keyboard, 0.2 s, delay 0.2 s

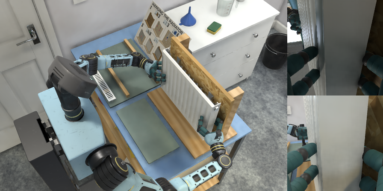R 279 1193 744, -18 -10 98, 98 0 18, 40, tips 18 -30 129, 19 26 130, -19 24 129, -19 -32 130. L 102 1214 1043, 80 -9 -59, 59 1 80, 44, tips 19 30 129, 19 -31 131, -19 -30 131, -19 30 130. Base. Camera 1415, -2 80 60, 100 2 0

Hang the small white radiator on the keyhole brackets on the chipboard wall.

R> x15 L> x15
